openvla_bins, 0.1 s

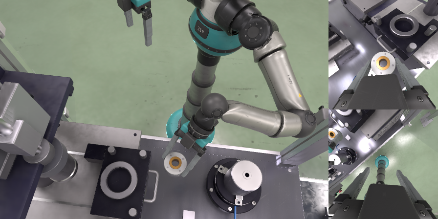R -71 -217 688, 0 46 89, -61 -71 36, 80. L 33 164 749, -42 76 50, -72 -61 32, 69. Camera 1150, 0 -45 -89

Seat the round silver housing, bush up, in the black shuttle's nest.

128 128 128 128 128 128 255 115 125 116 128 125 121 190
